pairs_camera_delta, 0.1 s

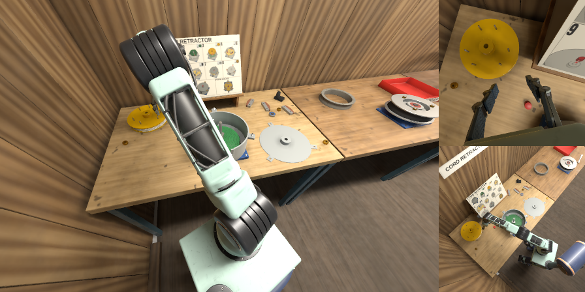R -296 -204 788, -20 45 87, 72 -53 44, 74. Base. Camera 1462, 0 -64 -77

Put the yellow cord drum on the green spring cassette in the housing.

position x=-52 y=-16 z=+21 rotation rx=+3.8 ry=-2.6 rz=+2.3
